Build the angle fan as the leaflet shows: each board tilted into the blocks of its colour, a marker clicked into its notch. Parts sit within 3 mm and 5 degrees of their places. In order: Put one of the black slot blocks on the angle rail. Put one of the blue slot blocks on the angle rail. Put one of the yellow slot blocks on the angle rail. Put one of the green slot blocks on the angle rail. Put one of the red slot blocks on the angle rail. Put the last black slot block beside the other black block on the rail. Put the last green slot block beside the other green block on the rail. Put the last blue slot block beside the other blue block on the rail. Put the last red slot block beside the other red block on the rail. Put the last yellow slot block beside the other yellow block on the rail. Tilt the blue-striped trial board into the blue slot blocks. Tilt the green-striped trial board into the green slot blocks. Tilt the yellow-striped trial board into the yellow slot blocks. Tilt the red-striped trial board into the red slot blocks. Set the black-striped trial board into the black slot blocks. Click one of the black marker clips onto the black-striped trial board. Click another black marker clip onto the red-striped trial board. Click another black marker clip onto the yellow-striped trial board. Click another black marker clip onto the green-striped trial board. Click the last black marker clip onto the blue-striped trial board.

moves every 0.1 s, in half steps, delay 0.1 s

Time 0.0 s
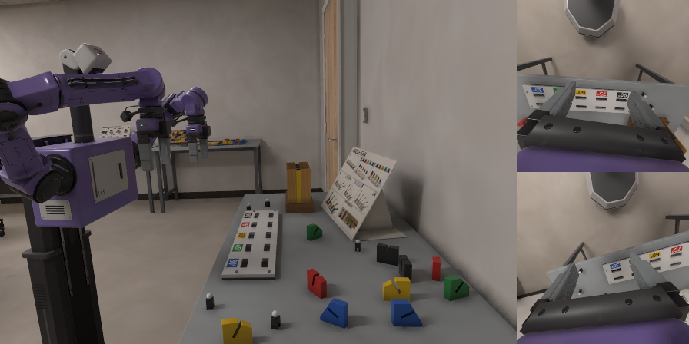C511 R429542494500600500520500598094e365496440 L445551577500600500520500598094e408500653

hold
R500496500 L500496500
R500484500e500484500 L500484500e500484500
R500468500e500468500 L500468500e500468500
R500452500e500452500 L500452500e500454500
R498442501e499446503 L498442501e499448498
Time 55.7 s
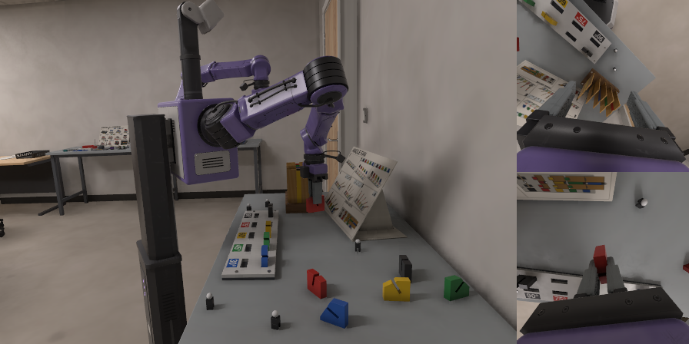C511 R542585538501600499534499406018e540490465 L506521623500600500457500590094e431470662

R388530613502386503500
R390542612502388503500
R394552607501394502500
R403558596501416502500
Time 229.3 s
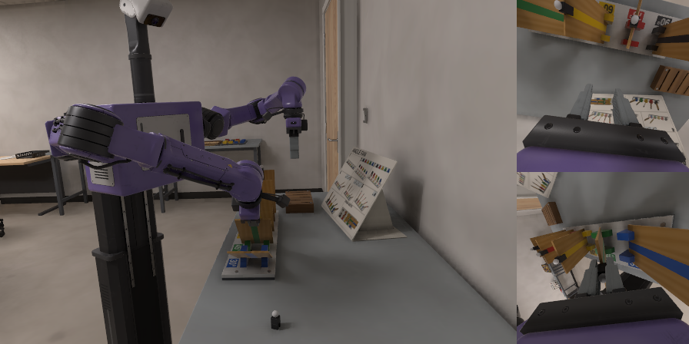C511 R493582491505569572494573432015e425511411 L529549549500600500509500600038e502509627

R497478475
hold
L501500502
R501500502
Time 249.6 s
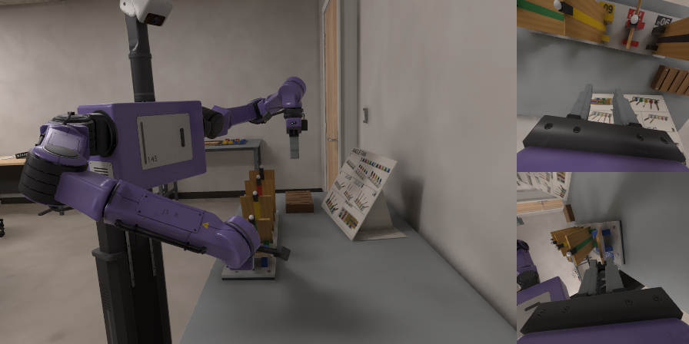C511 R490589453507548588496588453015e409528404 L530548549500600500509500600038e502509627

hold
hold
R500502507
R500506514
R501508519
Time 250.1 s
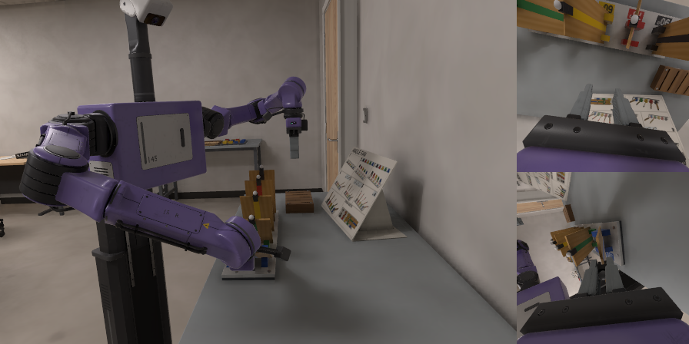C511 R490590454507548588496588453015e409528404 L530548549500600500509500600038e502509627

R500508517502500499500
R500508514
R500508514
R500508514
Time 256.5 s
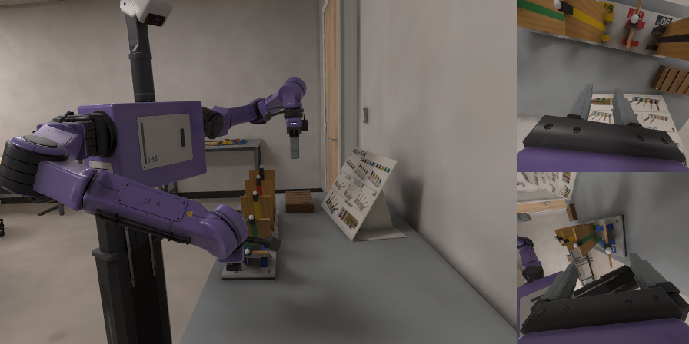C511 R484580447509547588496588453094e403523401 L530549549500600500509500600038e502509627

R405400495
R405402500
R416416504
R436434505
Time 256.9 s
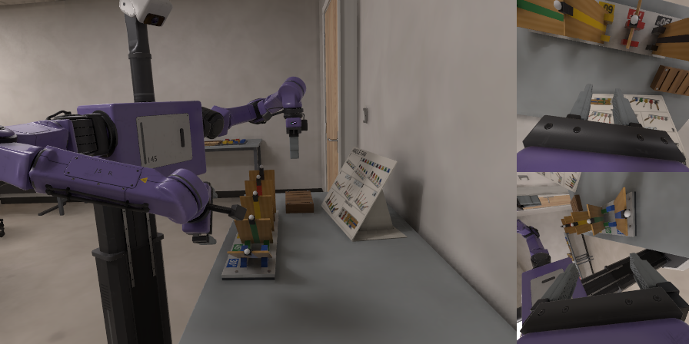C511 R468563446509548587497588452094e384516399 L529549549500600500509500600038e502509627

R460460505
hold
hold
hold
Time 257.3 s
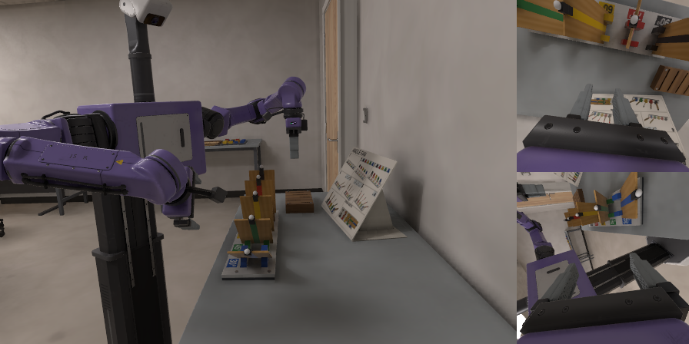C511 R461556446509548588497588453094e374514399 L529549549500600500509500600038e502509627

hold
hold
hold
hold
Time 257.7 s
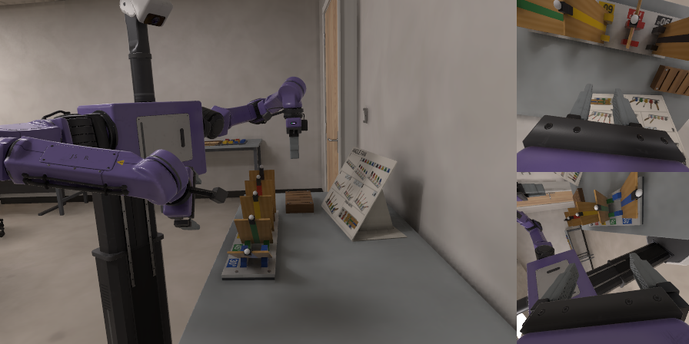C511 R461556446508547588497588453094e374514399 L530549549500600500509500600038e502509627

hold
hold
hold
hold
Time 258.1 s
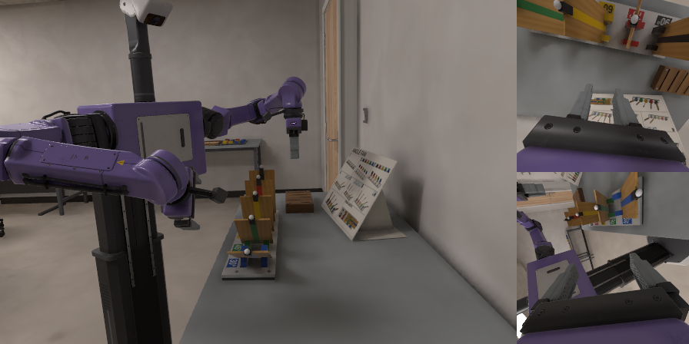C511 R461556446508547588497588453094e374514399 L530549549500600500509500600038e502509627

done
